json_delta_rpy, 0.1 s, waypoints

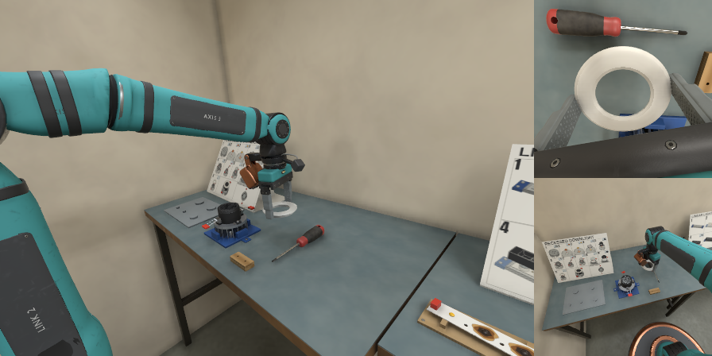R 557 74 113, 1 -1 -100, -92 -40 0, 98. Camera 175 -485 399, 51 81 -28, 83 -55 -11

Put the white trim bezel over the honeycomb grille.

{"arm": {"position": {"x": -49.4, "y": 91.9, "z": 13.5}, "rotation": {"roll": 0.6, "pitch": 0.2, "yaw": 31.6}, "grip": 0.80}}
